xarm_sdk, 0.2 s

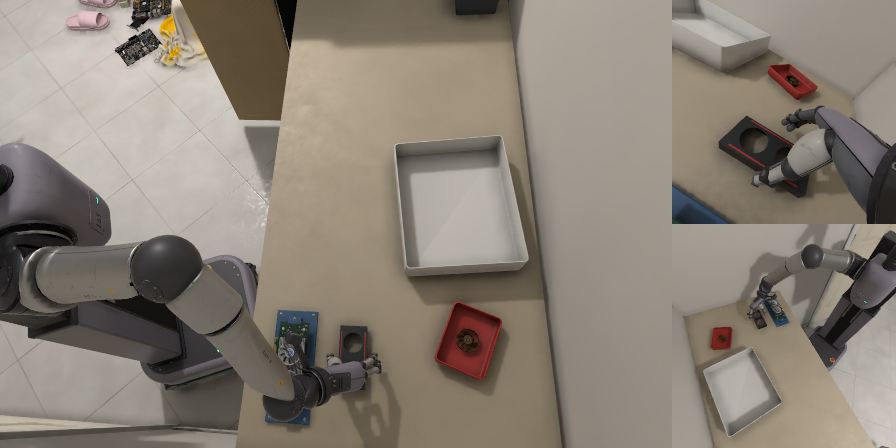R 511 -387 35, 15 40 -91, 94 -35 0, 75, tips 13 -4 104, 19 83 105, 6 83 105, -8 34 56. Base. Camera 540 -505 948, 2 41 -91, 95 -29 -10
arm.set_servo_cartesian([510.7, -386.7, 35.0, -179.8, -25.2, 69.4])
arm.set_gripper_position(791)
arm.move_thumb(12.8, -4.4, 104.5)
arm.move_index(19.5, 83.3, 104.8)
arm.move_middle(5.5, 83.1, 105.1)
arm.move_ring(-8.4, 33.7, 55.8)
base.move(0.0, 0.0, 0.0)

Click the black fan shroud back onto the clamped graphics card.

arm.set_servo_cartesian([511.5, -381.9, 16.3, -179.9, -25.2, 69.3])
arm.set_gripper_position(797)
arm.move_thumb(13.0, -4.7, 104.4)
arm.move_index(19.4, 83.4, 104.8)
arm.move_middle(5.5, 83.3, 105.1)
arm.move_ring(-8.7, 33.8, 55.5)
base.move(0.2, 0.0, 0.0)
